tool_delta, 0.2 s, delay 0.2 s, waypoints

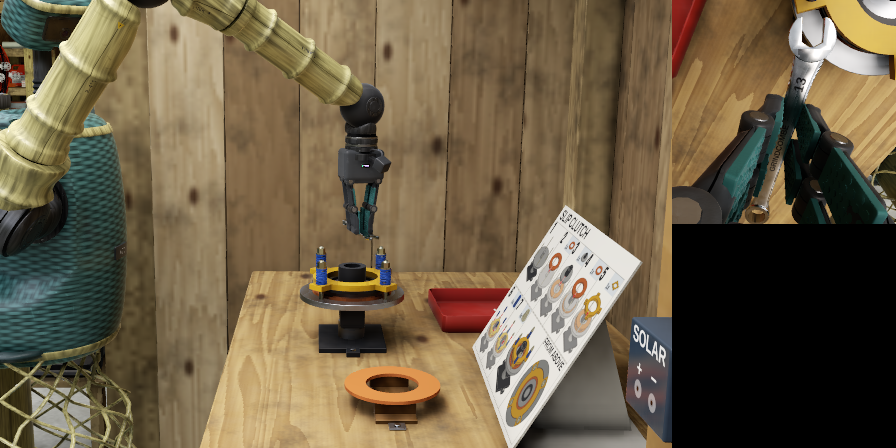R 50 322 1682, 0 100 0, -96 0 -28, 13. Base. Camera 512, 0 19 98, 100 -1 0

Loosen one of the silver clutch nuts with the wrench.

R505500505500500500487 B500500500
